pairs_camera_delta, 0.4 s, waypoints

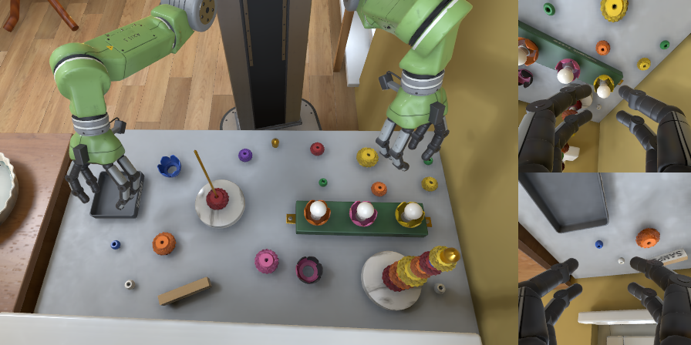R -315 47 675, -7 85 52, 98 16 -13, 62, tips 18 -39 146, 18 39 146, -18 38 146, -18 -38 146. L 287 -36 624, 20 69 70, 90 -40 14, 32, tips 18 24 147, 18 -24 147, -18 -24 147, -18 24 147. Base. Camera 753, -5 -43 -90

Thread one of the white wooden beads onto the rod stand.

R: position x=+0 y=-2 z=+0 rotation rx=-0.1 ry=+0.0 rz=+0.0 thumb thumb_x=+0 thumb_y=+0 thumb_z=+0 index index_x=+0 index_y=+0 index_z=+0 middle middle_x=+0 middle_y=+0 middle_z=+0 ring ring_x=+0 ring_y=+0 ring_z=+0 | L: position x=+0 y=-2 z=+0 grip=+1 thumb thumb_x=+0 thumb_y=+0 thumb_z=+0 index index_x=+0 index_y=+0 index_z=+0 middle middle_x=+0 middle_y=+0 middle_z=+0 ring ring_x=+0 ring_y=+0 ring_z=+0 | base forward=+49 left=+18 turn_left=-1.3
